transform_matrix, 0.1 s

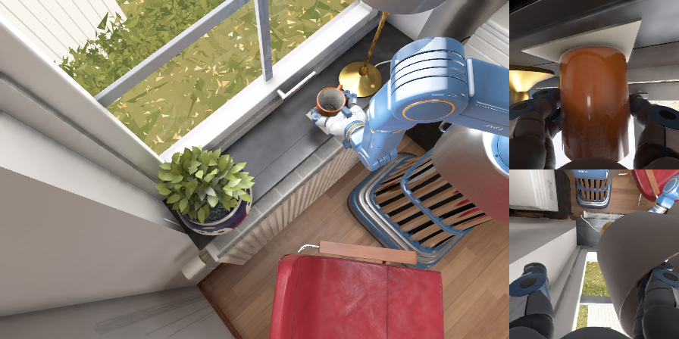R 447 31 518, 0 0 -100, 0 100 0, 115, tips 0 -72 116, 15 70 118, -15 70 118. L 443 314 64, 88 -26 -41, 28 96 1, 72, tips 0 49 116, 14 -45 117, -17 -45 117. Camera 194 719 862, 30 -14 -94, -65 -76 -10
right matrix: -1.000 0.001 -0.001 0.447 0.001 1.000 0.000 0.031 0.001 0.000 -1.000 0.518; gripper: 0.115; thumb: 0.000 -0.072 0.116; index: 0.015 0.070 0.118; middle: -0.015 0.070 0.118
left matrix: -0.390 0.283 0.876 0.443 0.122 0.959 -0.255 0.314 -0.913 0.007 -0.408 0.064; gripper: 0.072; thumb: 0.000 0.049 0.116; index: 0.014 -0.045 0.117; middle: -0.017 -0.045 0.117

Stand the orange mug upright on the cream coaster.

right matrix: -1.000 0.001 0.000 0.446 0.001 1.000 0.000 0.031 0.000 0.000 -1.000 0.518
left matrix: -0.392 0.282 0.876 0.441 0.119 0.959 -0.256 0.315 -0.912 0.004 -0.409 0.063; gripper: 0.073; index: 0.014 -0.046 0.117; middle: -0.017 -0.046 0.117
